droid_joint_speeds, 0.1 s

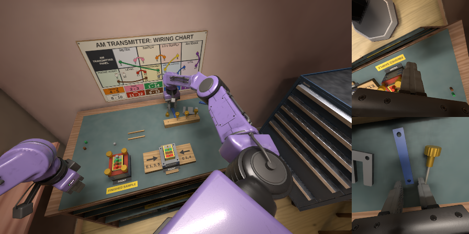R joints 94 40 43 41 -31 -76 38, 610 -491 29, 1 0 -100, 43 90 0, 32. L joints 104 37 77 114 -52 -98 38, 429 88 163, 0 0 -100, 91 41 0, 0. Torso joints 764. Base. Head -43 48. Camera 106 -53 664, 49 -46 -74, -68 -73 0

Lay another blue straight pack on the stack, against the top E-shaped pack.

[0.03, 0.02, -0.01, 0.05, -0.02, 0.02, 0.01, 1.00, 0.01, 0.01, 0.00, 0.01, 0.00, 0.00, 0.01, 1.00, 0.000, 0.000, 0.000, 0.00, 0.00, 0.00]
